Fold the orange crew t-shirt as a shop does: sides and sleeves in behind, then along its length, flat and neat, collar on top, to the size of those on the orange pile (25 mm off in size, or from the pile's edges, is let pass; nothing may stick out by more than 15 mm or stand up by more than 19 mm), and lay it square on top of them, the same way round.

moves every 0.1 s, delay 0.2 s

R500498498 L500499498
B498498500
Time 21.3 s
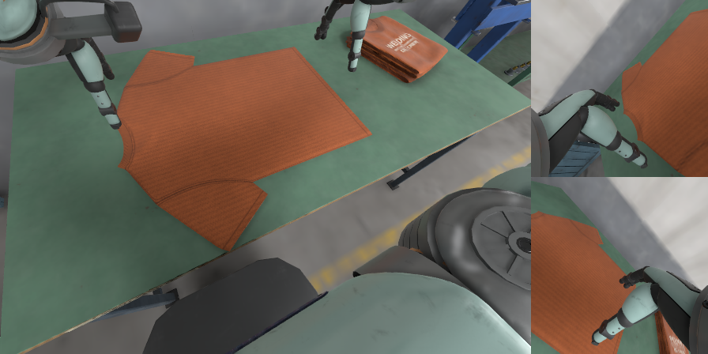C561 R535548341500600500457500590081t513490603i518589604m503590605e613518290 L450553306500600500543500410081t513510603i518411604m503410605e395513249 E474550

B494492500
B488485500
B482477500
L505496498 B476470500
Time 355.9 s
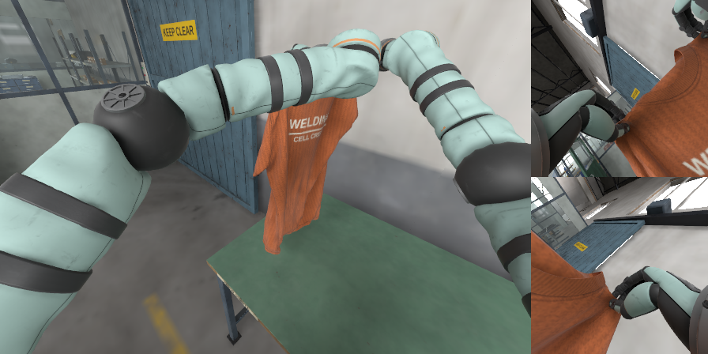C533 R559513414484565575486424563000t514536602i518548604m503548604e576535301 L514516379470564571525577441001t512466603i517452605m503451605e467519302 E504532

hold
hold
hold
hold
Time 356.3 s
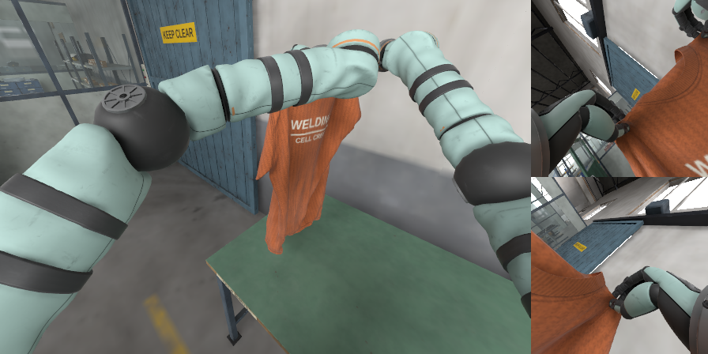C533 R559513415483564575486423563000t514536602i518548604m503548604e574535302 L514516380470564571524577441001t512466603i517452605m503451605e465520303 E504532

hold
hold
hold
hold
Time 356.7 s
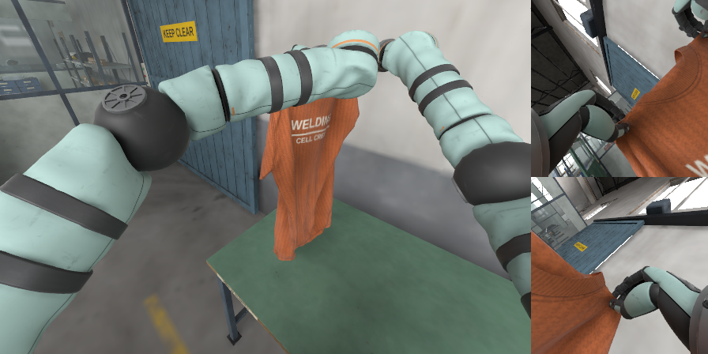C533 R559513415483565575486424563000t514536602i518548604m503548604e575535302 L514516380470564571525577441001t512466603i517452605m503451605e466519303 E504532

L497499499
hold
hold
hold
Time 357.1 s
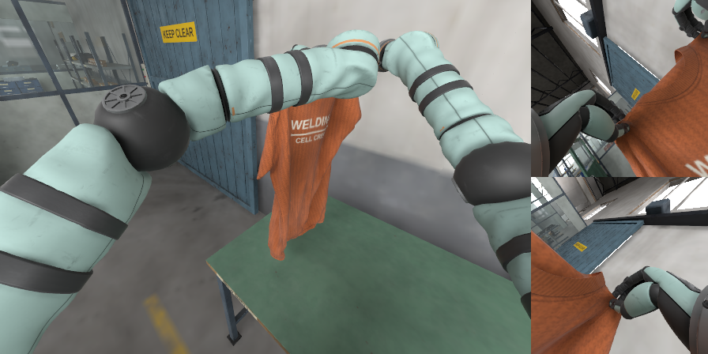C533 R559513415483564575486424563000t514536602i518548604m503548604e574535302 L514516380470564571525577441001t512466603i517452605m503451605e465520303 E504532

hold
hold
hold
hold
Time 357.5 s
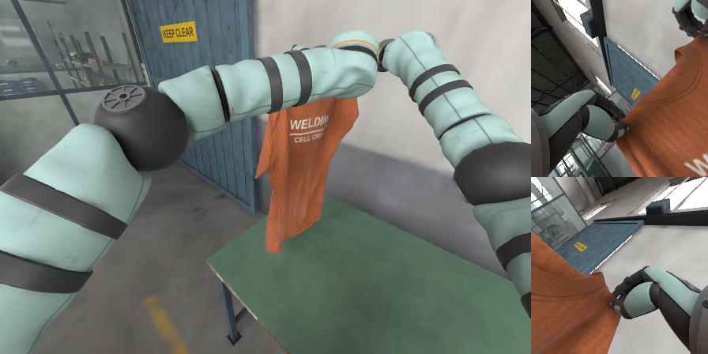C533 R559513415483564575486424563000t514536602i518548604m503548604e575535302 L514516380470564571525577441001t512466603i517452605m503451605e466520303 E504532

hold
hold
hold
hold
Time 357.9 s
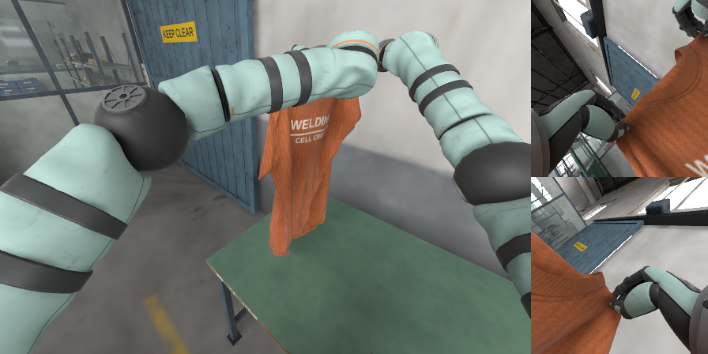C533 R559513415483564575486424563000t514536602i518548604m503548604e575535302 L514516380470564571525577441001t512466603i517452605m503451605e465520303 E504532

hold
hold
hold
hold
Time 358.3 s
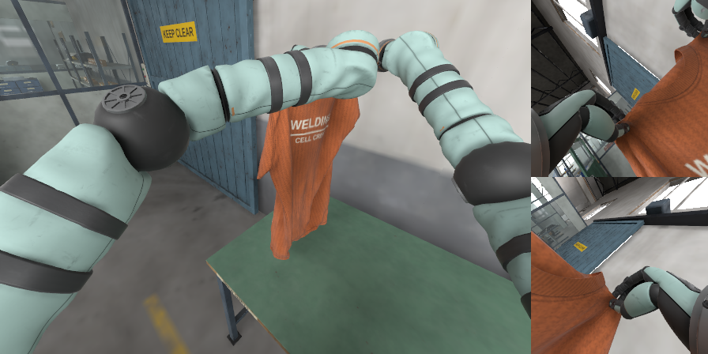C533 R559513415483564575486424563000t514536602i518548604m503548604e575535302 L514516380470564571525577441001t512466603i517452605m503451605e465520303 E504532

hold
hold
hold
hold
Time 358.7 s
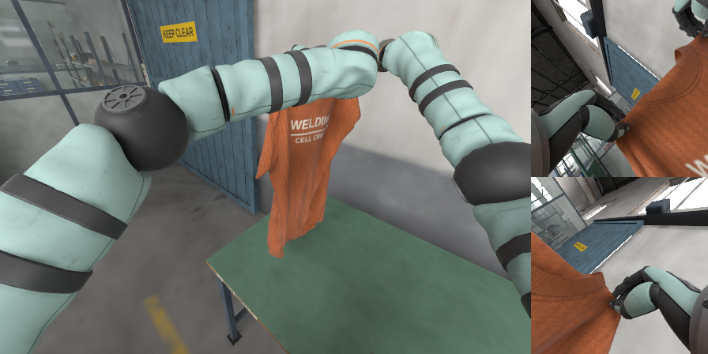C533 R559513415483564575486424563000t514536602i518548604m503548604e575535302 L514516380470564571525577441001t512466603i517452605m503451605e465520303 E504532

hold
hold
hold
hold
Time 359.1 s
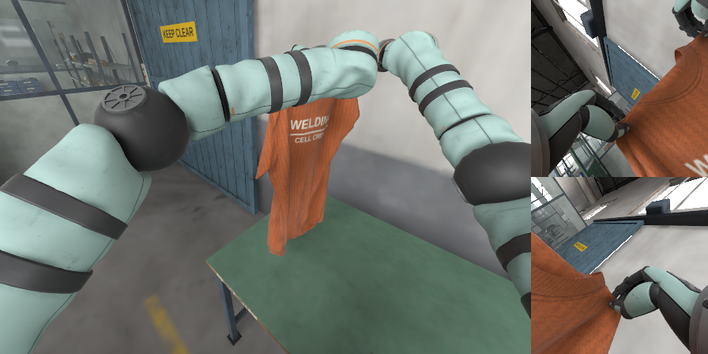C533 R559513415483564575486424563000t514536602i518548604m503548604e575535302 L514516380470564571525577441001t512466603i517452605m503451605e465520303 E504532

hold
hold
hold
hold
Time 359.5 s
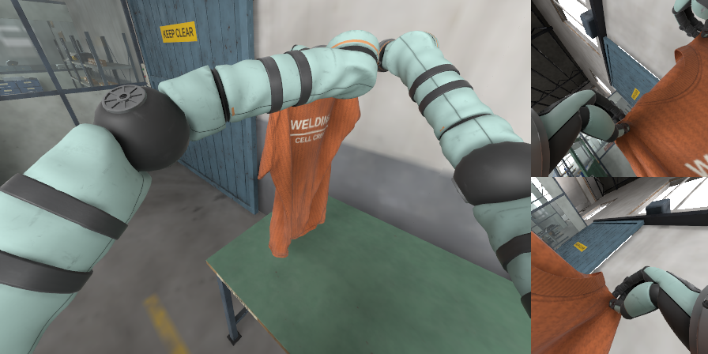C533 R559513415483564575486424563000t514536602i518548604m503548604e575535302 L514516380470564571525577441001t512466603i517452605m503451605e465520303 E504532

hold
hold
hold
hold
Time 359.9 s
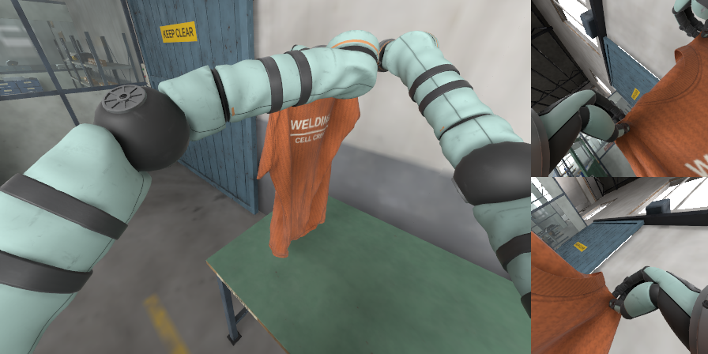C533 R559513415483564575486424563000t514536602i518548604m503548604e575535302 L514516380470564571525577441001t512466603i517452605m503451605e465520303 E504532

hold
hold
hold
hold
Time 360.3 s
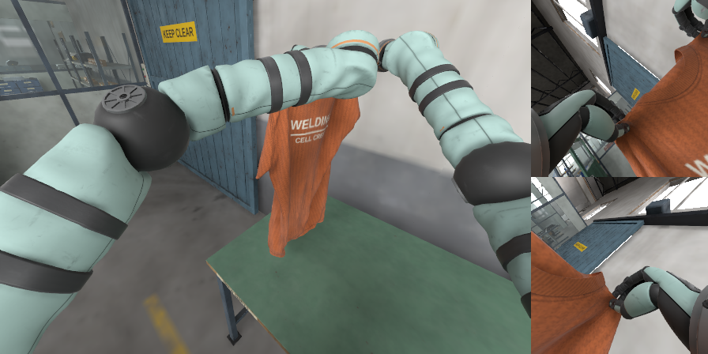C533 R559513415483564575486424563000t514536602i518548604m503548604e575535302 L514516380470564571525577441001t512466603i517452605m503451605e465520303 E504532

hold
R498501497499500500500 L499501497499500500500
R499504496 L499504497499500499500
R499509496499499499500 L500509497498500499500
R500514496498499499500 L501514497498500499500
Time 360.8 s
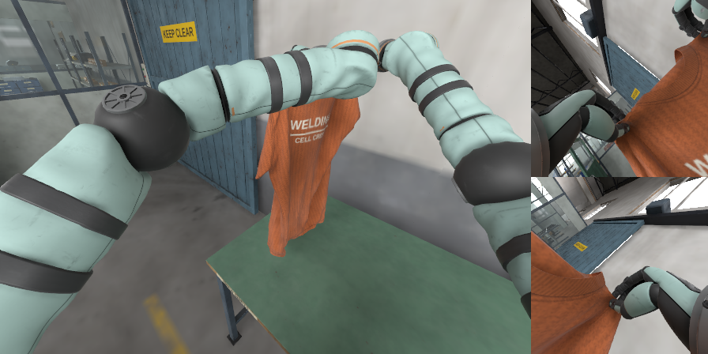C533 R559514415483565574486424564000t514536602i518548604m503548604e575536302 L514517380470565570525576440001t512466603i517452605m503451605e466520303 E504532

R502518495498499499500 L502518496498500499500
R503521495498499500500 L503521495498499499500
R502524495498499500500 L503524494498499499500
R502526495498500499500 L503525494498500499500
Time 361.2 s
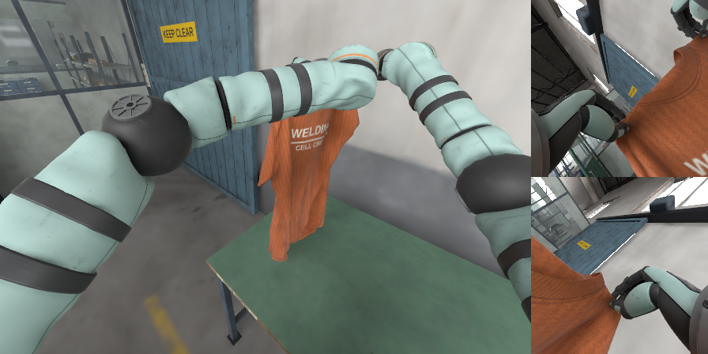C533 R560522414483567572484426565000t514536602i518548604m503548604e580542302 L516524379471567568526574438001t512466603i517452605m503451605e466524305 E504532

R502527495498500499500 L504527494498500499500e502511503
R502527495498499500500 L503528494498500499500
R503527495498499500500 L503528494498500499500
R502526496498499499500 L503526495
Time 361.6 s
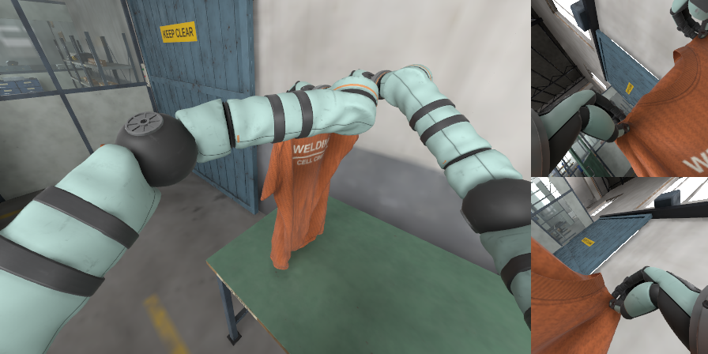C533 R562536413483570570483428568000t514536602i518548604m503548604e586552301 L518539377472570566527572436001t512466603i517452605m503451605e466529307 E504532

R502525496498499499500 L503525495498500499500
R501522496 L503522495498500499500
R501518496498499500500 L502519495498499499500
R501514496 L501515496498499499500
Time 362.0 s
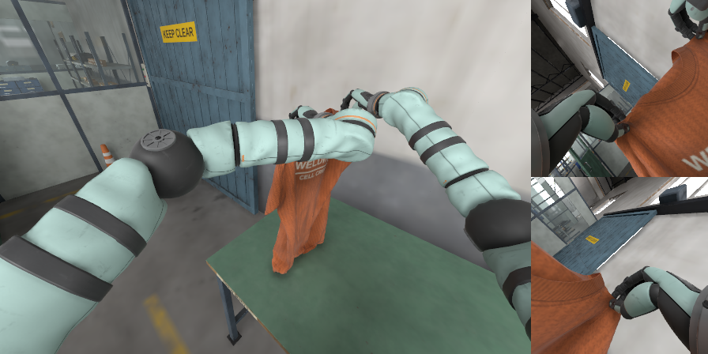C533 R564547412483572568482430569000t514536602i518548604m503548604e589559299 L520550376473572564528570434001t512466603i517452605m503451605e467535308 E504532

R500510496498499499500 L500510497498500499500
R499505497498499499500 L500505497498500499500
R499502498 L499502497
hold
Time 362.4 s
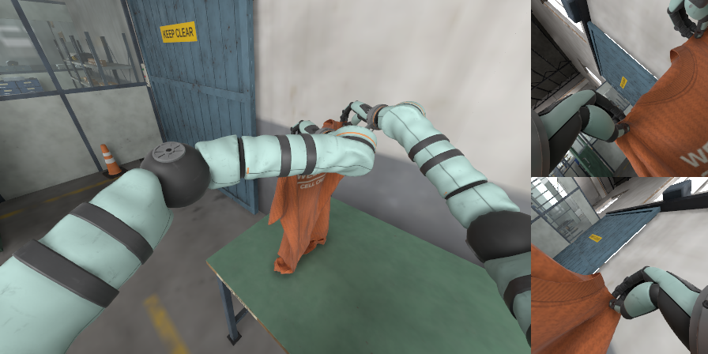C533 R564553411482574565481432571000t514536602i518548604m503548604e590561299 L521556375473574562529568432001t512466603i517452605m503451605e468538308 E504532

hold
hold
hold
hold
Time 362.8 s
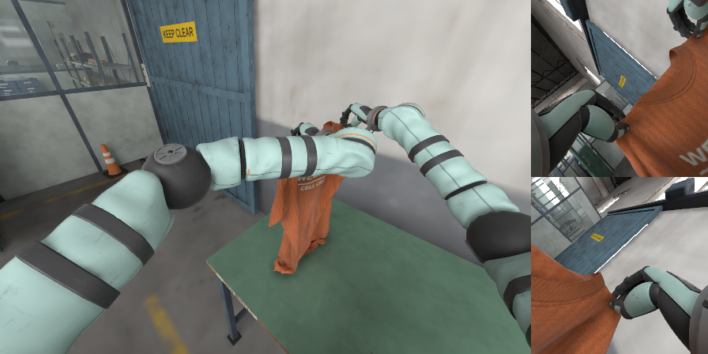C533 R564553411482574565480433571000t514536602i518548604m503548604e590561299 L522556375473574561529567432001t512466603i517452605m503451605e468538308 E504532

R498497499
hold
hold
hold
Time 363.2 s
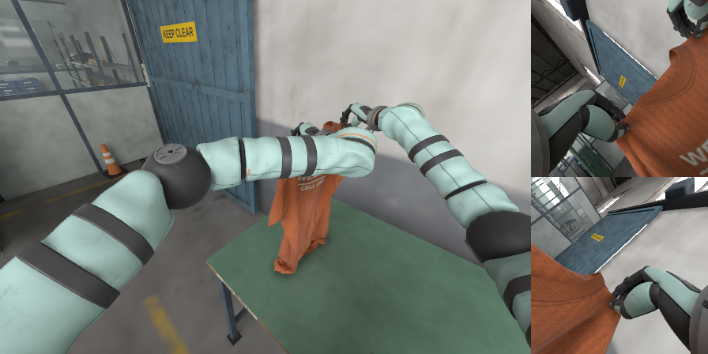C533 R564553411482574565480433571000t514536602i518548604m503548604e590561299 L522556375473574561529567432001t512466603i517452605m503451605e468538308 E504532

B499499500
L498498498 B494494500
B485485500
B476475500
B468467500
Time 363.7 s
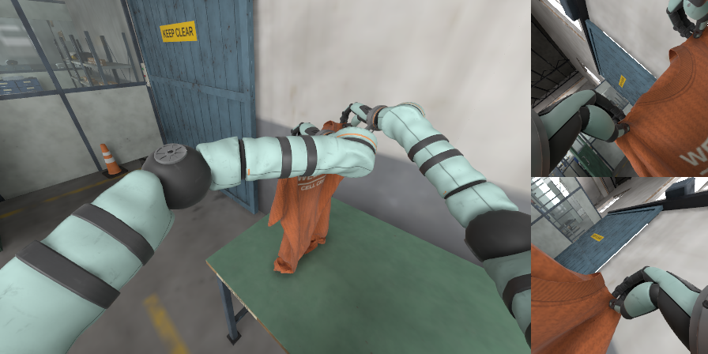C533 R565554411482574564480433572000t514536602i518548604m503548604e593561296 L522557374474575561530567431001t512466603i517452605m503451605e471538305 E504532

B462461500
B459457500
B459457500
B461460500
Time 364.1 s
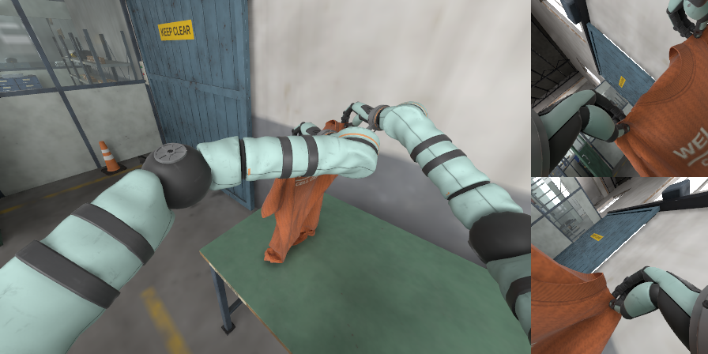C533 R565553410482574565480433571000t514536602i518548604m503548604e594561295 L522556374473574562529567432001t512466603i517452605m503451605e471538305 E504532

B466465500
B473472500
B481480500
B490490500
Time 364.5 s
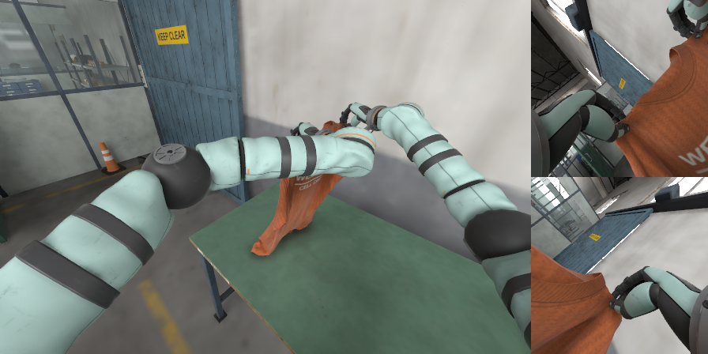C532 R564553412482574565481433571000t514536602i518548604m503548604e588561300 L521556376473574562529567432001t512466603i517452605m503451605e467539309 E504532

hold
hold
hold
hold
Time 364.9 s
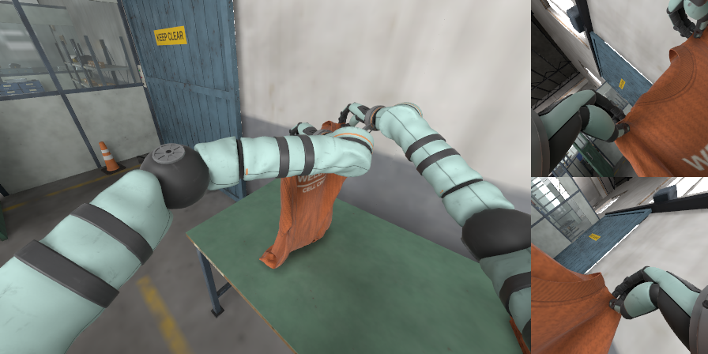C532 R563553412482574565480433571000t514536602i518548604m503548604e587561301 L520556376473574561529567432001t512466603i517452605m503451605e466539310 E504532

hold
hold
hold
hold
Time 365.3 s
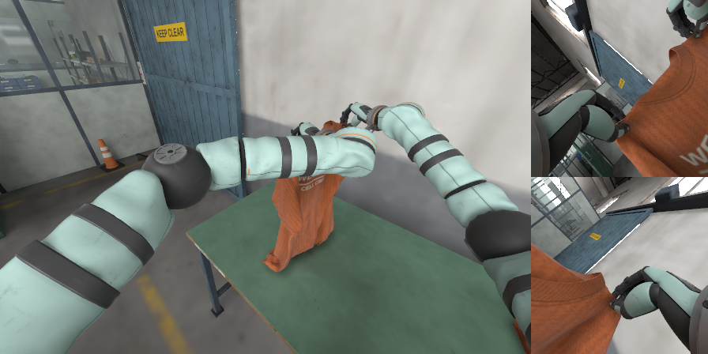C533 R565553411482574565480433571000t514536602i518548604m503548604e590561298 L522556374473574561529567432001t512466603i517452605m503451605e468538308 E504532

hold
L496499500
R498499498 L498499498
R500501497e498504501 L500501497e502509501
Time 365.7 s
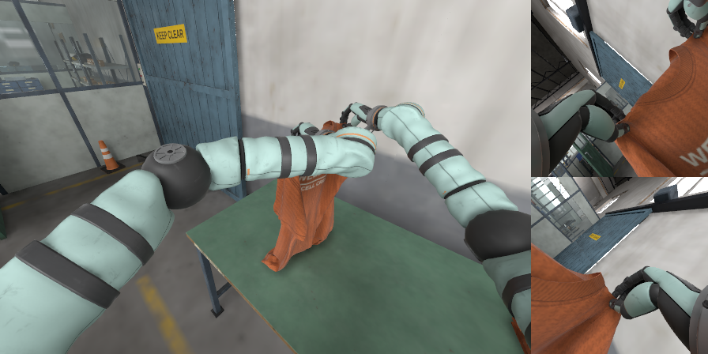C533 R564553412482574565480433571000t514536602i518548604m503548604e589561299 L521556375473574561529567432001t512466603i517452605m503451605e468538309 E504532

R500505497e497509502 L500506497e501520503
R499511497e497515503 L499511498e500528503
R498516498e497521503 L498516499e500533504
R498519499e498523503 L498519499e501535504
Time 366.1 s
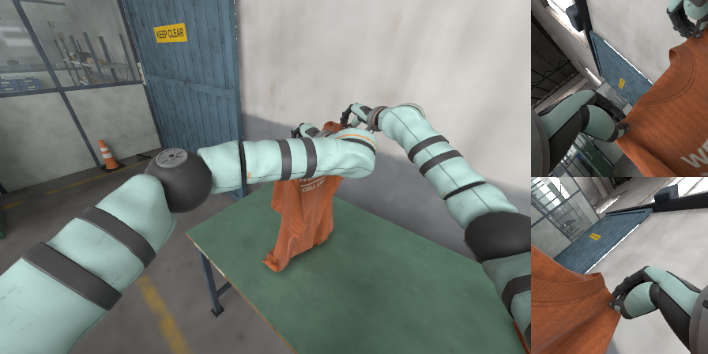C533 R565554411482574565480433571000t514536602i518548604m503548604e590563299 L522557375473574561529567432001t512466603i517452605m503451605e468544309 E504532

R498523500e499525503 L498523499e501539504
R498523499e500526503 L498524499500500500500e502539504
R499521498500500500500e500526503 L499522498e502537503
R499518497e500524503 L499519497e502534503
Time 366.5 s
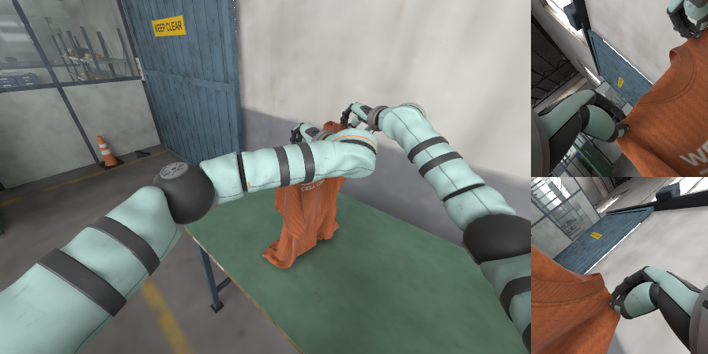C533 R564555410482574565480433572000t514536602i518548604m503548604e590565298 L521558373473575561529567431001t512466603i517452605m503451605e468551309 E504532

R498518497e500523503 L498518498e502532503
R498517498e500521503 L498517499e502529503
R498517499e500520504 L498517498e503528503
R498516499e501521504 L499517498e503528503
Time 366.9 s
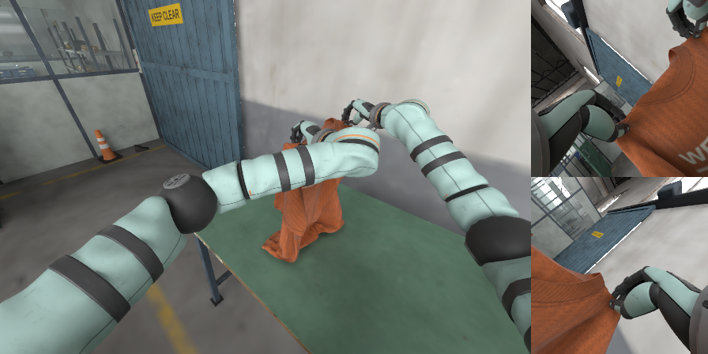C535 R564555407482574564480433572000t514536602i518548604m503548604e591567296 L521558371473575561529566431001t512466603i517452605m503451605e468556308 E504532

R499518498e502523504 L499519499e503531503
R499518498e502524504 L499519499e503532503
R499517499500500500500e501523505 L499517499e503531503
R499519498e502524505 L498518498e504533503
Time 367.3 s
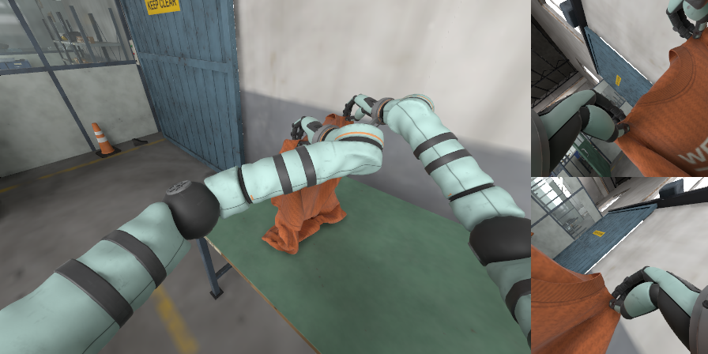C536 R564554404482574564480433572000t514536602i518548604m503548604e592567294 L521557368473575561529566431001t512466603i517452605m503451605e469561306 E504532

R498519498e502525504 L498520498500500500500e504534503
R498518498e502523505 L499519498e505532503
R499518499e502523505 L499519499e505532502
R499517499e502523505 L498517499e505531502
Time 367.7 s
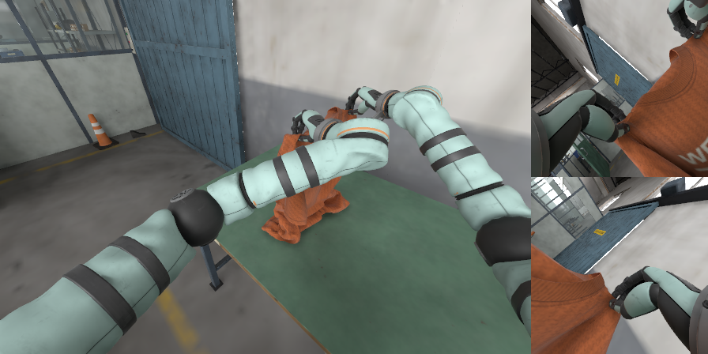C538 R563553399482575564480433572000t514536602i518548604m503548604e593567290 L521556363474575561529566431001t512466603i517452605m503451605e471564302 E504532

R498517498e503523505 L498516498e505530502
R498517498e503523505 L499517498e506531502
R499517498e503524506 L499518498e507532502
R499518498e503525506 L499519498e508534501
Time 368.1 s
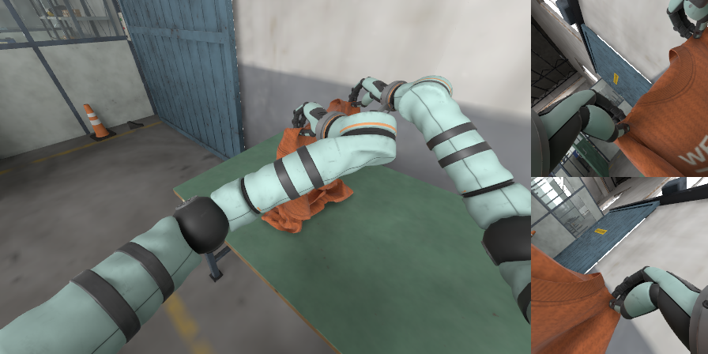C540 R563552395482574564480433572000t514536602i518548604m503548604e595569288 L520554358474575561529566431001t512466603i517452605m503451605e473570299 E504532

R499518498e503525506 L499519499e508534500
R498516498e503524506 L499517498e509533500
R498514498e504523507 L498515498e510533499
R499511497e504521507 L498512498e512531500
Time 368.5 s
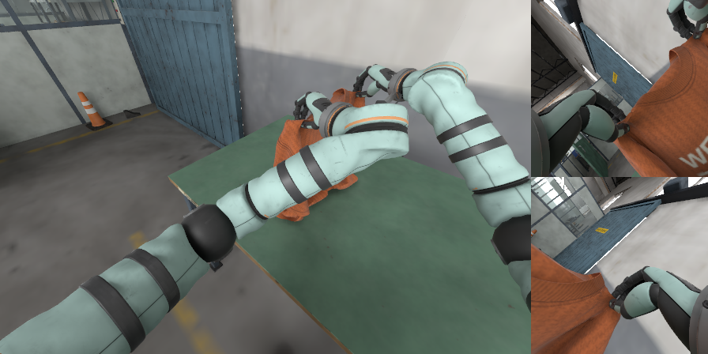C543 R562549389482574564480433572000t514536602i518548604m503548604e597567283 L520552352474575561529566431001t512466603i517452605m503451605e476573292 E504532

R499506497e503516506 L498507497e511524498
Re501508504 Le510516495
R498497497501500500500 L499498497502500500500
hold
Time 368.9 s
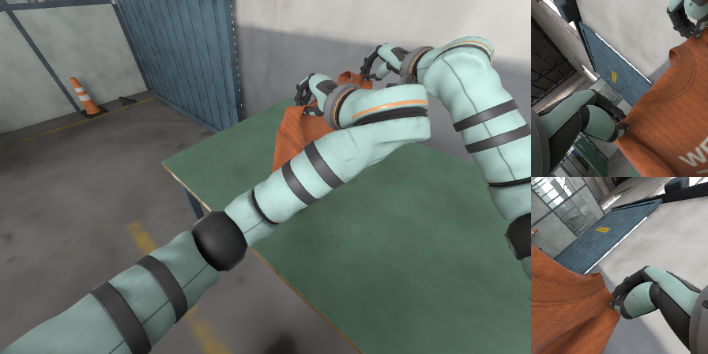C545 R562544383482574564480433572000t514536602i518548604m503548604e598565280 L519547346474575561529566431001t512466603i517452605m503451605e481575286 E504532

R498499498
hold
hold
hold
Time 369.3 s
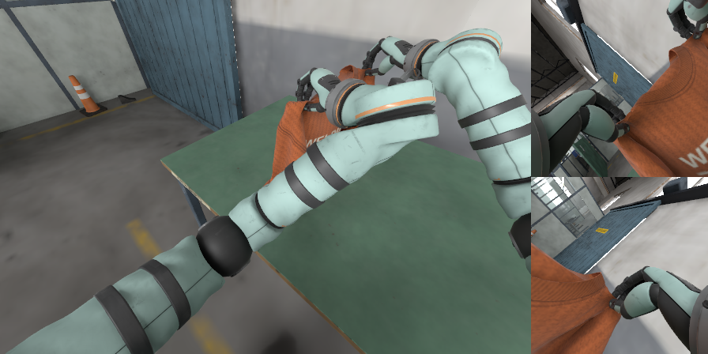C545 R562543383482574565480432571000t514536602i518548604m503548604e599565281 L519546346474574562529567432001t512466603i517452605m503451605e481575286 E504532

hold
hold
hold
hold
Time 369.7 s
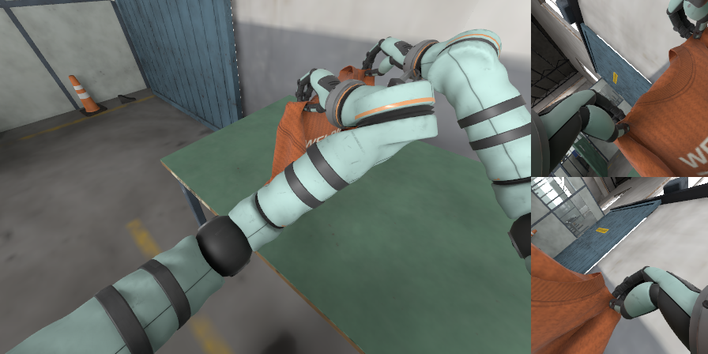C545 R562543383482574565480433571000t514536602i518548604m503548604e598565281 L519546346474574562529567432001t512466603i517452605m503451605e481575286 E504532

hold
hold
hold
hold
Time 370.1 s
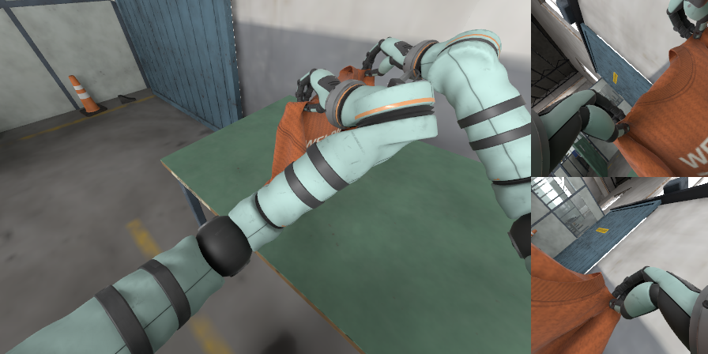C545 R562543383482574565480433571000t514536602i518548604m503548604e598565281 L519546346474574562529567432001t512466603i517452605m503451605e481575286 E504532

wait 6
B499499500
B494494500
B487486501
B479478501
B472471501
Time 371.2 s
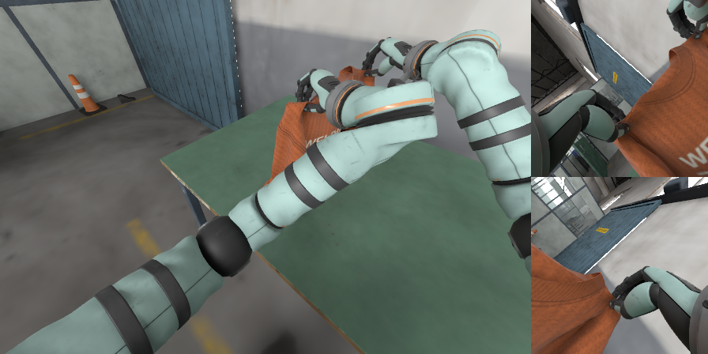C545 R562544383482574565480433572000t514536602i518548604m503548604e601565278 L519547346474574561530567432001t512466603i517452605m503451605e483575283 E504532

Rm500497499 B466464501
B461459502
B457456502
Ri499491497 B456454502
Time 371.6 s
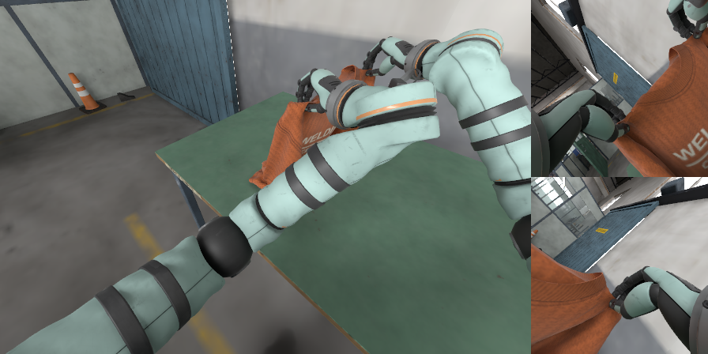C545 R562543383482574565480433571000t514536602i518548604m503548604e599565280 L519546346474574562529567432001t512466603i517452605m503451605e482575285 E504532

B456454502
B457455502
Rt501510496 B460458502
B465463502
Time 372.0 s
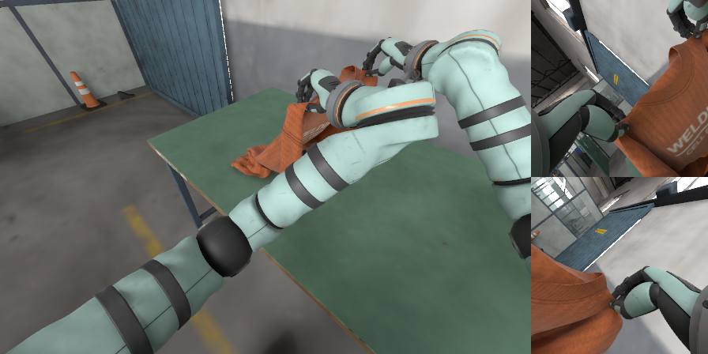C545 R562543383482574565480433571000t514535602i517548605m503548604e600565278 L519546346473574562529567432001t512466603i517452605m503451605e483575283 E504532

Rt501511496 B471469501
B477476501
B485485500
Rm501497499 B493493500
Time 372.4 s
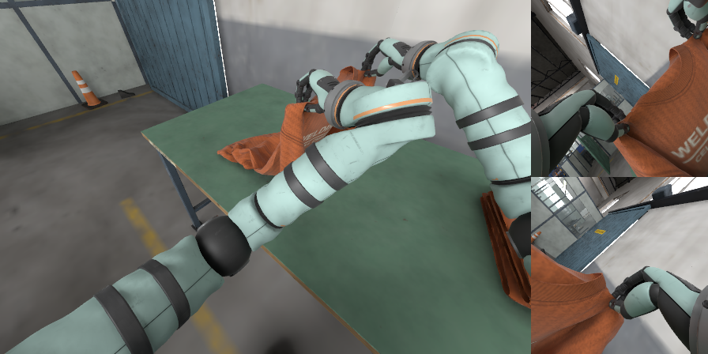C545 R561543384481574565480432571000t514535603i517548605m503548604e598565281 L519547347473574562529567432001t512466603i517452605m503451605e481576286 E504532

hold
Ri500490496
hold
Rm500496498
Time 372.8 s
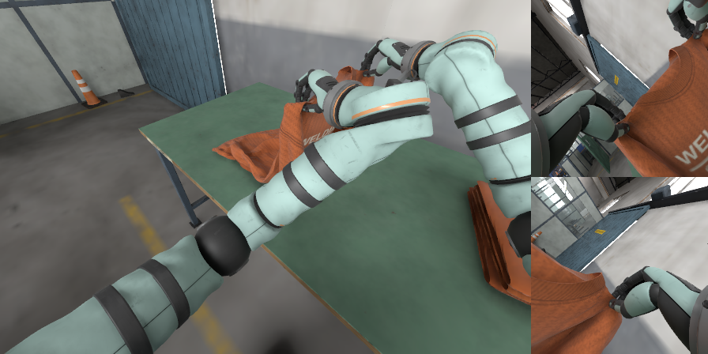C545 R561544384482574565480433571000t514536603i517548605m504548605e598565281 L519547347474574562530567432001t512466603i517452605m503451605e481576286 E504532

hold
hold
hold
hold
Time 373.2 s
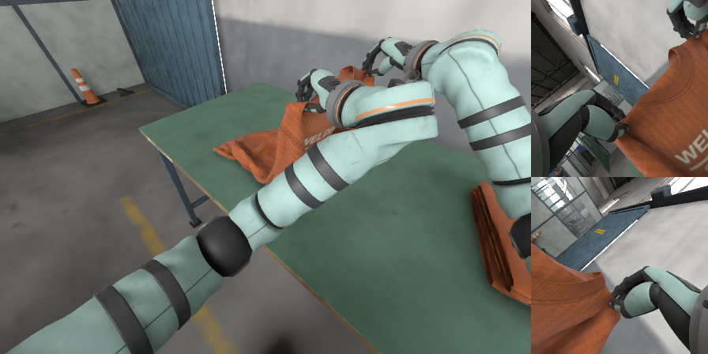C545 R562543383482574565480433571000t514535603i519548605m504548604e598565281 L519546346474574562529567432001t512466603i517452605m503451605e481575286 E504532

hold
hold
hold
hold
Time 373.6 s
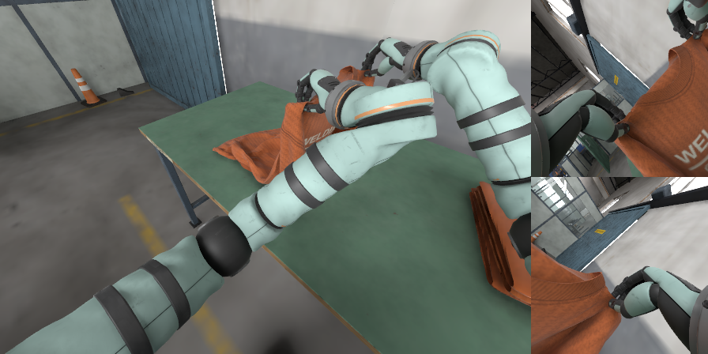C545 R562544383482574565480433571000t514535603i519548605m504548604e599565280 L519547346474574562529567432001t512466603i517452605m503451605e481575286 E504532

hold
hold
hold
hold
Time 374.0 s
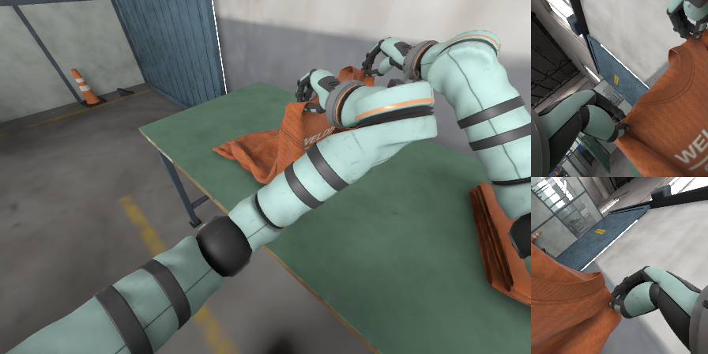C545 R562544383482574565480433571000t514535603i519548605m504548604e598565281 L519547346474574562529567432001t512466603i517452605m503451605e481575286 E504532

hold
hold
hold
hold
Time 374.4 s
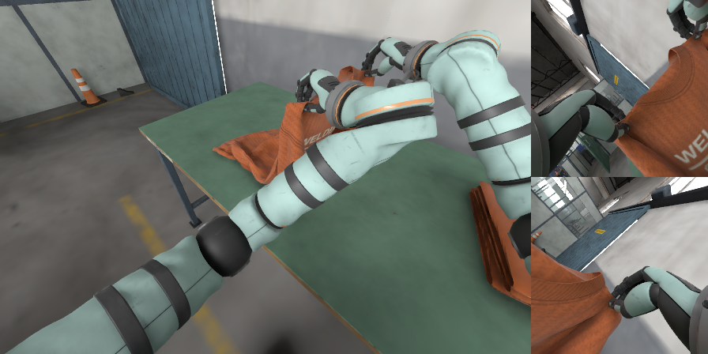C545 R562544383482574565480433571000t514535603i519548605m504548604e598565281 L519547346474574562529567432001t512466603i517452605m503451605e481575286 E504532

hold
hold
hold
hold
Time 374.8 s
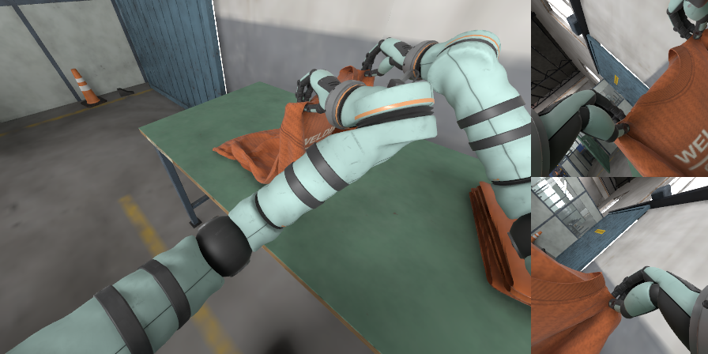C545 R562544383482574565480433571000t514535603i519548605m504548604e598565281 L519547346474574562529567432001t512466603i517452605m503451605e481575286 E504532

hold
hold
hold
hold
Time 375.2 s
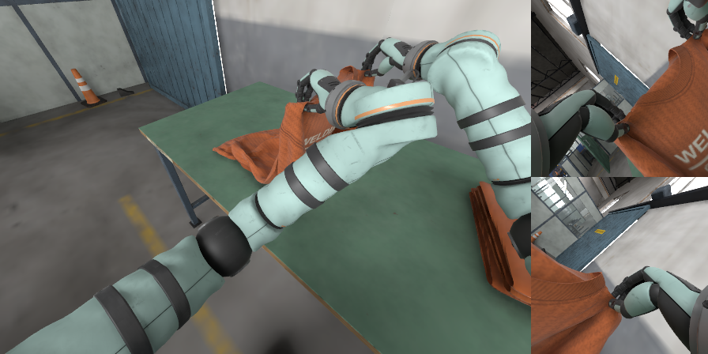C545 R562544383482574565480433571000t514535603i519548605m504548604e598565281 L519547346474574562529567432001t512466603i517452605m503451605e481575286 E504532

hold
hold
hold
hold
